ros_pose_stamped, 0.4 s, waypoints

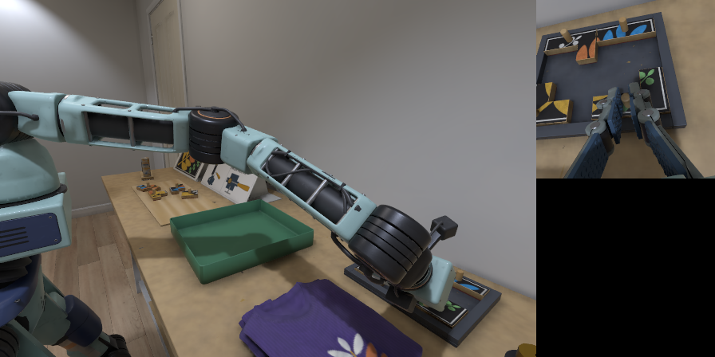R 617 -478 49, 75 7 -66, 10 -100 0, 11. Base. Camera 137 -635 385, 57 78 -27, 81 -59 0
pose: {position: {x: 0.6172, y: -0.4777, z: 0.0490}, orientation: {x: -0.910, y: -0.045, z: -0.413, w: 0.018}}
gripper: {position: 0.0108}
base: {forward: 0.0000, left: 0.0000, turn_left: 0.000}

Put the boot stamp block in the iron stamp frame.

pose: {position: {x: 0.6172, y: -0.4778, z: 0.0481}, orientation: {x: -0.910, y: -0.045, z: -0.412, w: 0.017}}
gripper: {position: 0.0231}
base: {forward: 0.0000, left: -0.0001, turn_left: 0.000}
